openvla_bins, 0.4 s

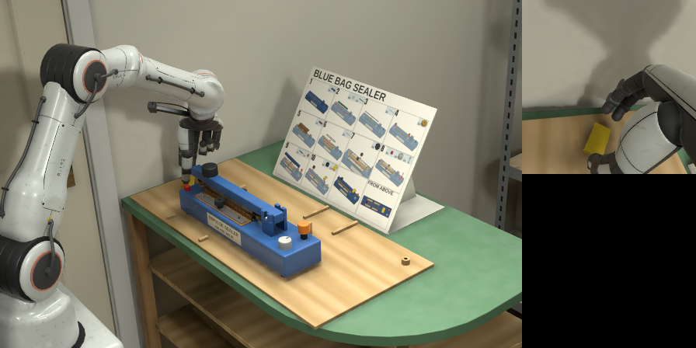R -188 -15 2090, -12 89 43, -4 -44 90, 68, tips 21 22 177, 34 111 178, 9 111 178, -14 57 94, -30 56 84. Base. Camera 960, -5 -90 -44

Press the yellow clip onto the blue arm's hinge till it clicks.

130 144 136 128 128 127 128 128 128 128 128 128 128 128 128 128 128 128 128 128 128 128 128 128 128
